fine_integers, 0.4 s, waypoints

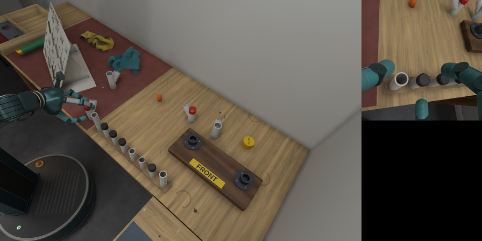R 455 71 184, 70 21 -68, 29 -96 0, 65, tips 0 -48 153, 32 19 154, -32 19 154. Base. Camera 740 -462 832, 10 58 -81, 99 -9 6
45510,7119,18450,-27468,-4107,-11918,6467,0,-4757,15264,3220,1859,15434,-3217,1858,15436,0,0,0

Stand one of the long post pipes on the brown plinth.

45501,7118,18441,-27468,-4108,-11920,4579,0,-4835,15265,1861,1052,15510,-1852,1047,15513,-18,0,-3
